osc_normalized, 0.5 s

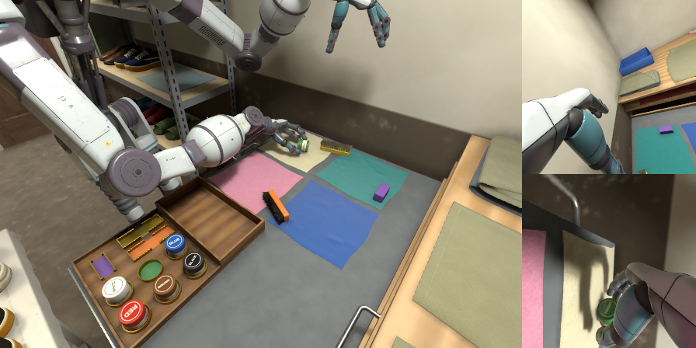R 491 419 30, 80 19 -57, -23 97 1, 68, tips 21 14 153, 30 102 155, 6 103 155. L 633 427 420, 17 4 -98, -96 -22 -18, 119, tips 21 14 152, 30 -130 154, 6 -130 154. Base. Camera 804 -412 606, -39 66 -64, 87 50 -2

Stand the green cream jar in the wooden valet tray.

[-0.001, 0.000, -0.003, 0.000, 0.000, 0.000, 0.07, -0.001, 0.044, 0.000, 0.000, -0.037, 0.000, 0.000, -0.045, 0.000, 0.000, 0.000, 0.000, 0.000, 0.000, 0.000, -1.00, 0.000, 0.000, 0.000, 0.000, 0.000, 0.000, 0.000, 0.000, 0.000, 0.000, 0.000, 0.000]
